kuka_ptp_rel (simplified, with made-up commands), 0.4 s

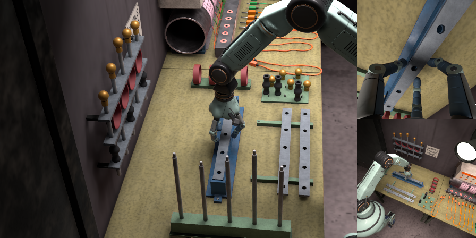R joints 16 43 92 4 36 -18, 523 -150 71, 4 0 -100, 100 -1 4, 50, tips 0 -31 146, 29 18 148, -29 18 148. Torso joints 289. Base. Camera 322 1302 1319, 18 -76 -63, -98 -17 -8

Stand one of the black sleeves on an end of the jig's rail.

PTP_REL {A1 0.02, A2 -0.59, A3 0.13, A4 -0.04, A5 0.45, A6 0.03}
GRIP(48.1)
SET_thumb({thumb_x 0.0, thumb_y 5.0, thumb_z 0.6})
SET_index({index_x -5.9, index_y -4.5, index_z -1.0})
SET_middle({middle_x 6.2, middle_y -3.8, middle_z -1.0})
